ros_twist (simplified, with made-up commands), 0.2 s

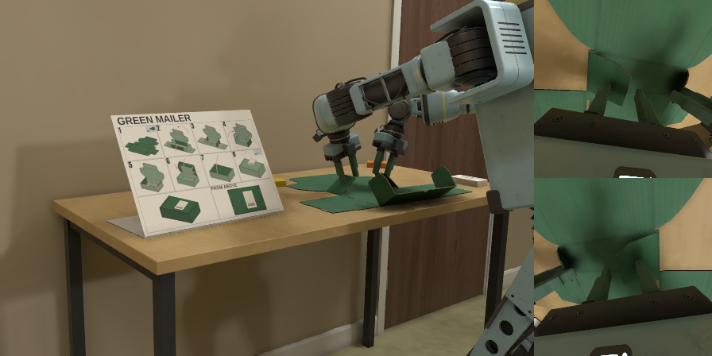R 601 -69 53, 0 32 -95, 1 -95 -32, 43. L 601 71 53, -2 -33 -95, 0 -95 33, 43. Base. Camera -762 1293 379, 82 -55 -18, -56 -83 1

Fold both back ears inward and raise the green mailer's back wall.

right_twist: {linear: {x: 0.009, y: -0.126, z: 0.009}, angular: {x: -0.89, y: 0.15, z: 0.03}}
right_gripper: {position: 0.028}
left_twist: {linear: {x: 0.006, y: 0.122, z: 0.011}, angular: {x: 0.86, y: 0.12, z: -0.05}}
left_gripper: {position: 0.028}
cmd_vel: {linear: {x: 0.000, y: 0.000}, angular: {z: 0.00}}
